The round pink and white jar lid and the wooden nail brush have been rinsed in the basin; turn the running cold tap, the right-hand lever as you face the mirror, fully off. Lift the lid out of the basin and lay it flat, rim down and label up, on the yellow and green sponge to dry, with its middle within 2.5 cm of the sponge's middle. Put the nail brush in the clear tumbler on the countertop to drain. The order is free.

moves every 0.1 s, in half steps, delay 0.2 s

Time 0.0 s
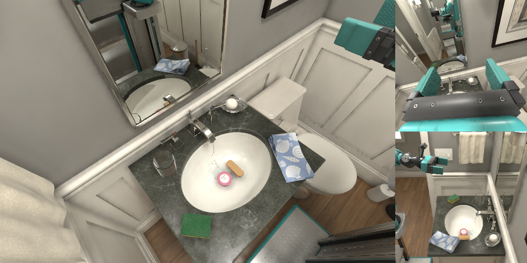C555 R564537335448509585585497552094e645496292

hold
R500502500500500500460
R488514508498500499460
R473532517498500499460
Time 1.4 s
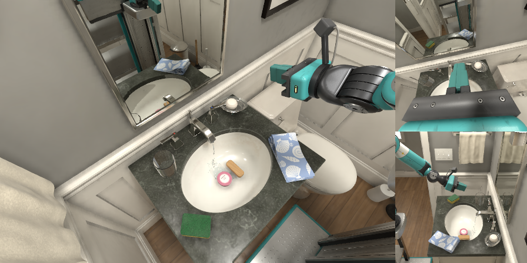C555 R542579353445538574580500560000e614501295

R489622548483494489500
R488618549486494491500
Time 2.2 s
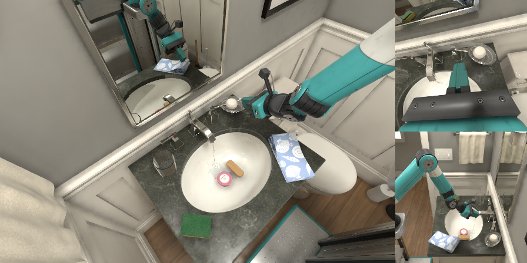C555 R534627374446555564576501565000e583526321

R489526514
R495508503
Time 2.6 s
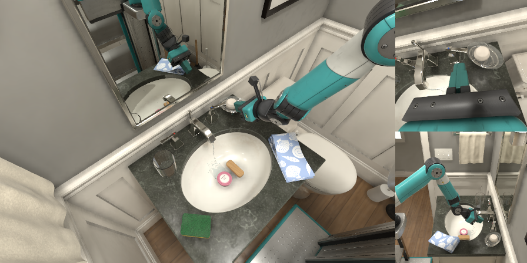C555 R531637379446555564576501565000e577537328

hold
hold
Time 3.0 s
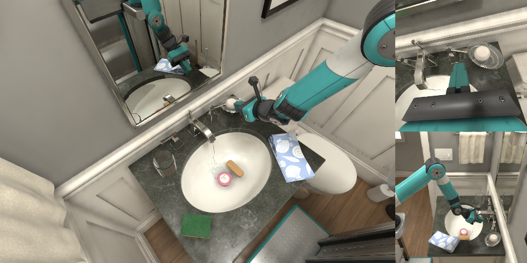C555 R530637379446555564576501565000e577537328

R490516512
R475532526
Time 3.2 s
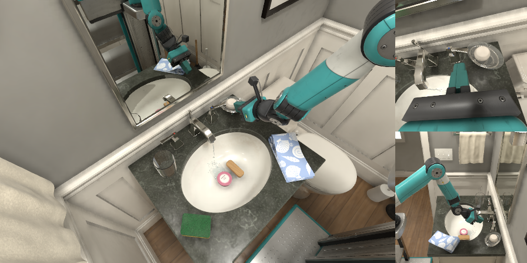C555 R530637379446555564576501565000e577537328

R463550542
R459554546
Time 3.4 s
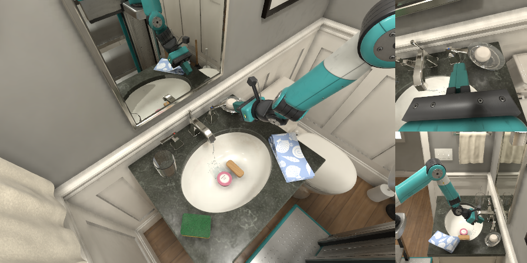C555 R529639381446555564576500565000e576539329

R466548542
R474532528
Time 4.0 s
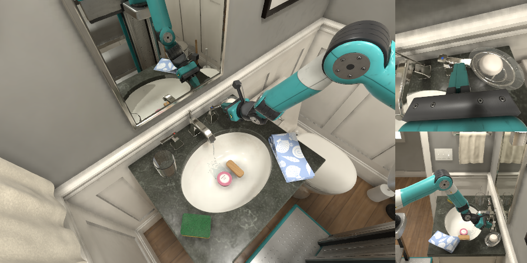C555 R520650391446555564576500565000e572553336

hold
hold
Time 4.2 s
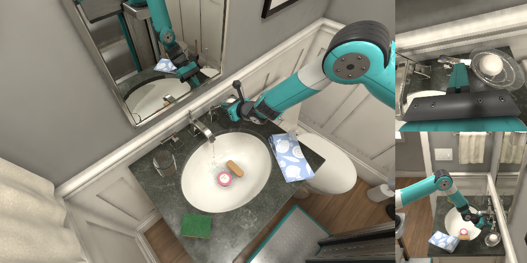C555 R520651391446555564576500565000e572553336

R497498510
R493498521
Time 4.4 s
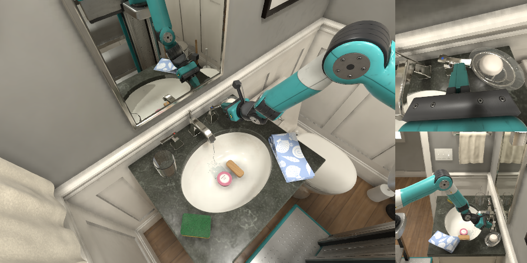C555 R520651390446555564576500565000e572553336

R493500528
R491500526
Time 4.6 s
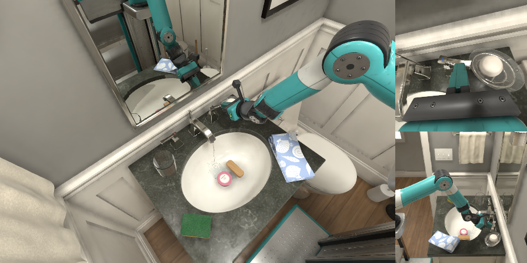C555 R519650392446555564576501565000e573554336

R489500522
R492500516501500498500
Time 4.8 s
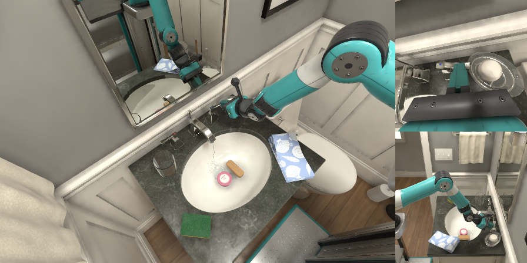C555 R519650395446555564576501565000e573554338

R494500511
R495500506
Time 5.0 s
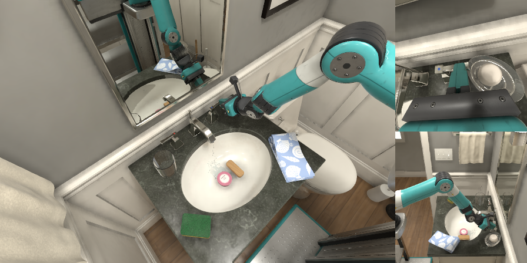C555 R518650397446555564576500565000e574555339

hold
hold
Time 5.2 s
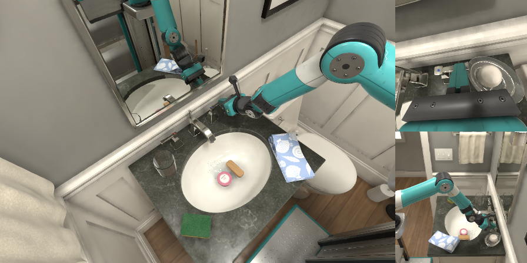C555 R517650397446555564576500565000e574556339

hold
R509492486502500501540
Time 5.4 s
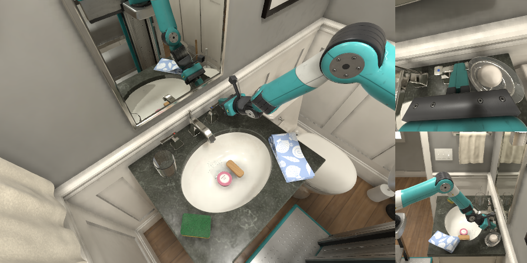C555 R517650397446555564576500565000e574556339

R521486463502500501540
R527486426500500500540
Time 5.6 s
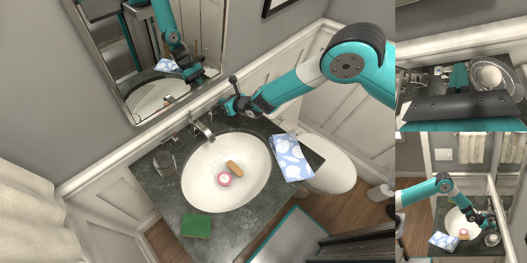C555 R518650397446555564576500565000e574556339

R528496401498500499529
R525518385495500493500
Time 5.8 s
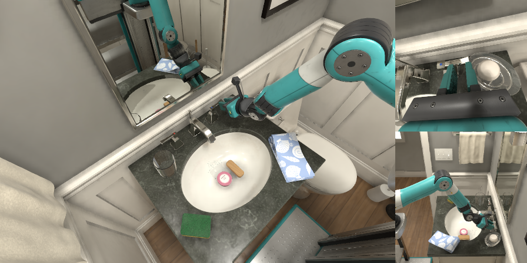C555 R521648390446555564576500565040e573551335

R524540387490502484500
R527562390483504473500
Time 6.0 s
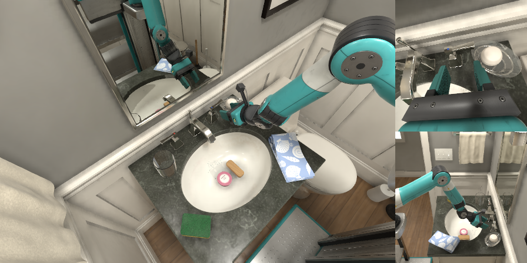C555 R523648381446556563576500565050e571550331

R533574400478506467500
R541586404474506465500
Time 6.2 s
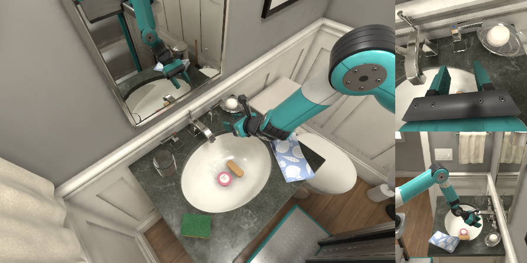C555 R525653369451562561576497564050e568549324

R542588412471506466500
R542594418468504466500
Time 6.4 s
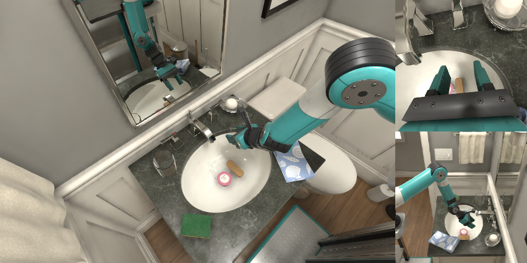C555 R529662358461573556577493563050e564551318

R542598421466502469500
R535596433466500475500
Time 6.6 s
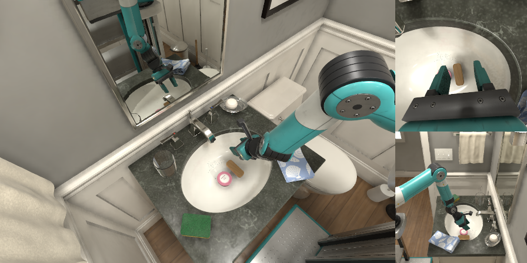C555 R535674347474585546577490562050e561557313

R526596444469500477500
R514576467480500486500
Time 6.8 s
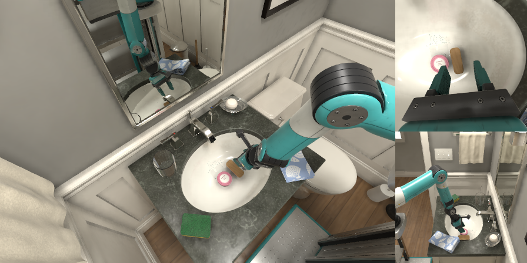C555 R538682342480590539577490563050e560559313

R507552485491500495500
R501526496
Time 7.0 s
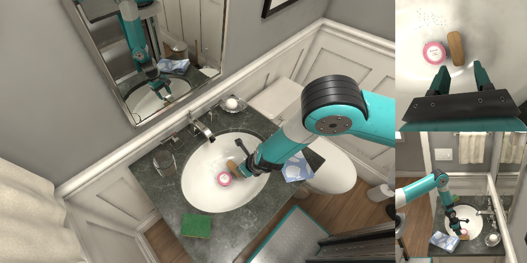C555 R540692336488595529576490564050e558566313

hold
hold
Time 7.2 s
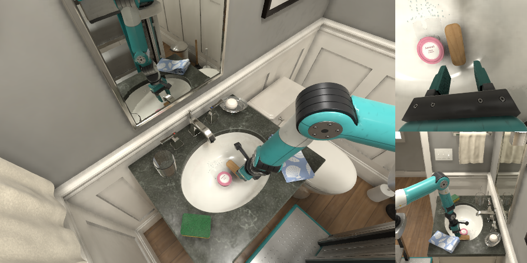C555 R541696335489595528576491564050e558571314

hold
R500516500
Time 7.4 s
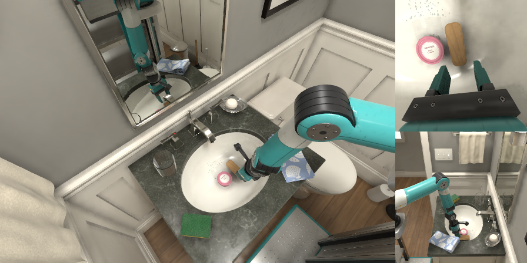C555 R541697335488595528576491564050e557572314

R500534500498500499500
R501546498500500497500
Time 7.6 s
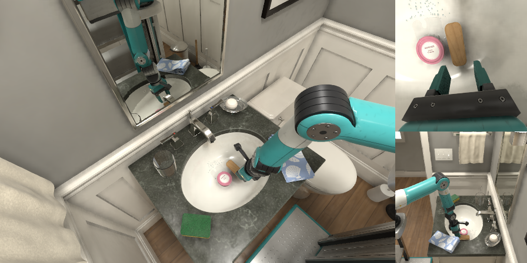C555 R541698335488595527576491564050e557573314

R498546499
R498540499
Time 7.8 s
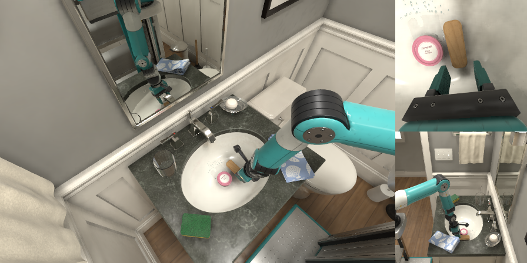C555 R541701335489596527576491564050e557576314

R500530500
R500516500
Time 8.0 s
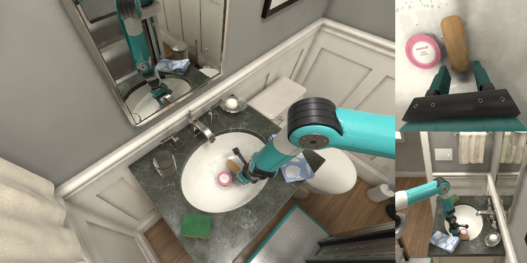C555 R540706335489596527576490564050e557581314

hold
hold
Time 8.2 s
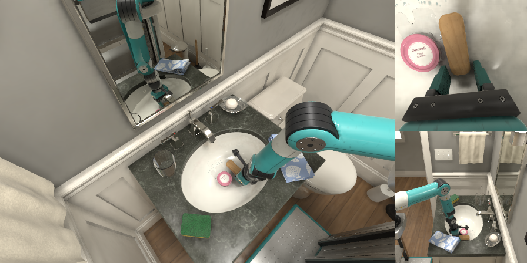C555 R541709335489596527576490564050e556585314

hold
R500500500500500500474
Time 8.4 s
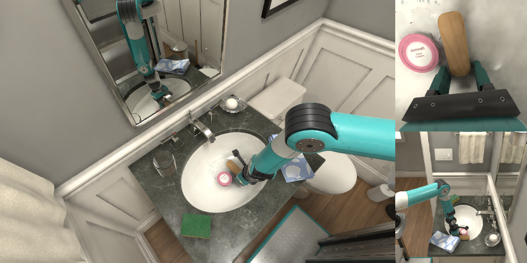C555 R541709335489596527576490564050e556585314

hold
hold
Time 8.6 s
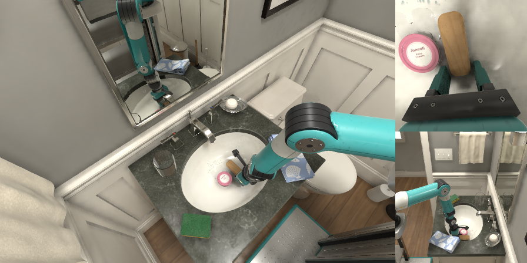C555 R541709335489596527576490564050e556585314

hold
hold
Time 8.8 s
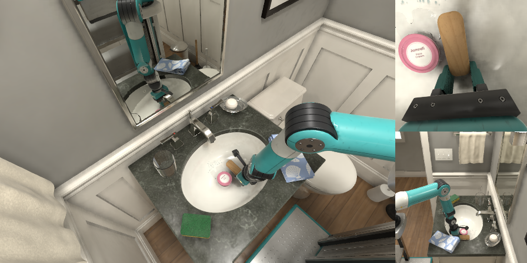C555 R541709335489596527576490564035e556585314

hold
R493476496502504501500
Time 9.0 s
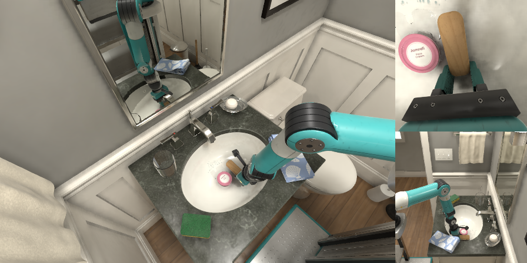C555 R541709335489596527576490564035e556585314

R484450494502512507500
R466424488502532517500
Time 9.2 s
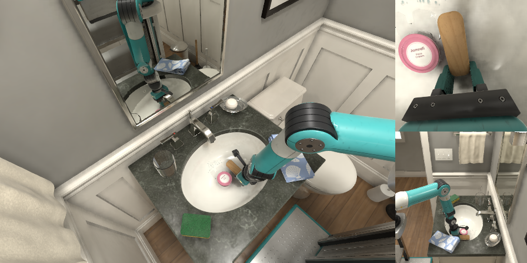C555 R540708335489595528577490563035e556584313

R452412483501554530500
R438400475501568543500
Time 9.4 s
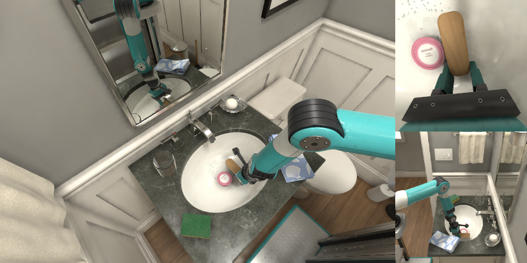C555 R538702334488595529580492559035e556580312

R435396472499572554500
R433392468494570560500
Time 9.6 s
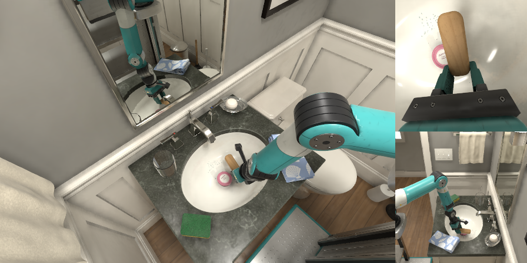C555 R531690331481592534594507533035e556568306

R433392468489566564500
R429388470482562566500
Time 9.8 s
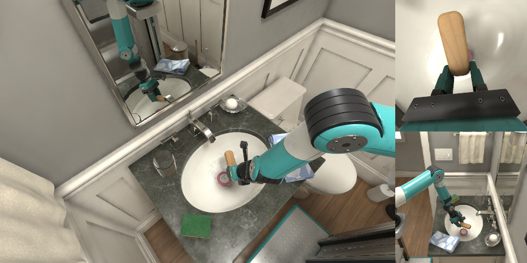C555 R526681329473589538596523515035e557564303

R428390474474556566500
R426390480466550566500
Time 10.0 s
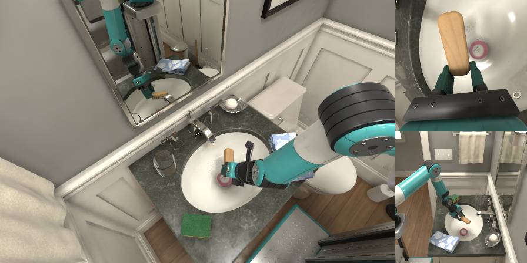C555 R518670325462583541589545491035e558557297

R423392483461546566500
R417396491454542565500
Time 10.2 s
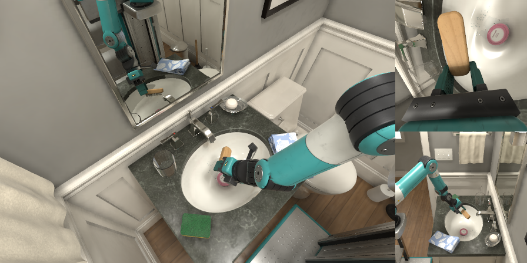C555 R511658323451577541572562469035e561550294

R409400497446540565500
R404406506439534561500
